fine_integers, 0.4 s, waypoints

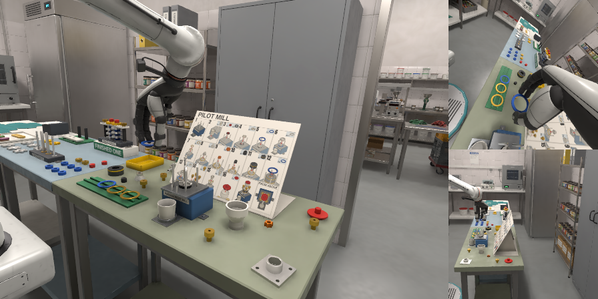R 499 -27 200, -3 3 -100, 22 98 2, 54, tips 22 29 176, 34 104 178, 9 104 178, -14 61 79, -31 59 72. Base. Camera 3 -631 371, 80 55 -25, 57 -82 5
49947,-2694,20042,-3390,-30946,-356,5357,2168,2893,17629,3370,10383,17775,871,10376,17752,-1406,6113,7943,-3105,5935,7209,0,0,0

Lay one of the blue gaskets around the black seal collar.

51878,-13581,18804,21,-31064,-154,3868,2171,3585,17530,3346,10143,17740,866,9949,17658,-1425,6150,7905,-3052,5931,7212,0,-10,0
